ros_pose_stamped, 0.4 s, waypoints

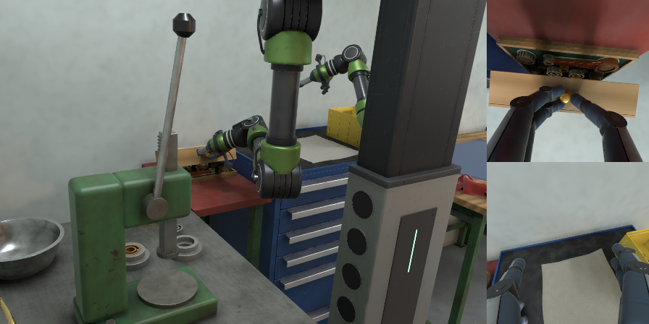R 627 -299 1192, 76 -9 -64, -12 -99 0, 126, tips 0 -75 146, 12 74 147, -12 74 147. L 559 171 1001, 83 2 -55, -3 100 0, 7, tips 0 12 145, 12 -13 147, -12 -11 146. Base. Camera -764 840 1489, 80 -50 -33, -51 -86 6
right_pose: {position: {x: 0.6270, y: -0.2986, z: 1.1923}, orientation: {x: 0.905, y: -0.053, z: 0.422, w: 0.026}}
right_gripper: {position: 0.1261}
right_thumb: {thumb_x: 0.0000, thumb_y: -0.0749, thumb_z: 0.1456}
right_index: {index_x: 0.0115, index_y: 0.0737, index_z: 0.1467}
right_middle: {middle_x: -0.0115, middle_y: 0.0737, middle_z: 0.1467}
left_pose: {position: {x: 0.5588, y: 0.1713, z: 1.0010}, orientation: {x: -0.013, y: 0.882, z: 0.004, w: 0.472}}
left_gripper: {position: 0.0069}
left_thumb: {thumb_x: 0.0000, thumb_y: 0.0119, thumb_z: 0.1450}
left_index: {index_x: 0.0115, index_y: -0.0130, index_z: 0.1467}
left_middle: {middle_x: -0.0115, middle_y: -0.0112, middle_z: 0.1460}
base: {forward: 0.0000, left: 0.0000, turn_left: 0.000}

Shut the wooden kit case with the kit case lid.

right_pose: {position: {x: 0.6269, y: -0.2993, z: 1.1921}, orientation: {x: 0.904, y: -0.054, z: 0.423, w: 0.025}}
right_index: {index_x: 0.0115, index_y: 0.0736, index_z: 0.1468}
right_middle: {middle_x: -0.0115, middle_y: 0.0736, middle_z: 0.1468}
left_pose: {position: {x: 0.5461, y: 0.1693, z: 0.9700}, orientation: {x: -0.010, y: 0.875, z: 0.003, w: 0.484}}
left_gripper: {position: 0.0000}
left_thumb: {thumb_x: 0.0000, thumb_y: 0.0040, thumb_z: 0.1421}
left_index: {index_x: 0.0115, index_y: -0.0057, index_z: 0.1438}
left_middle: {middle_x: -0.0115, middle_y: -0.0088, middle_z: 0.1452}
base: {forward: 0.0006, left: 0.0005, turn_left: 0.000}
